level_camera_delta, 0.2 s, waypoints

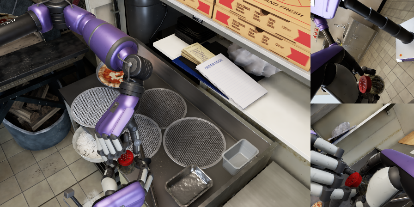R -108 916 552, -7 34 94, 100 0 8, 65, tips 28 33 218, 41 123 219, 11 125 219, -18 76 98, -39 73 89. L -116 870 564, 26 89 -36, 80 1 61, 46, tips 26 -32 218, 26 -132 220, 11 -76 129, -17 -72 113, -38 -70 101. Camera 2106, 0 72 69, 100 0 0

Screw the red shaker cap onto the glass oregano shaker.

R500500500500500500485t501527495i498488497m499488496r500501500l501499500 L502498499516500511501t500500500i500500500m500499502r500501501l500501502
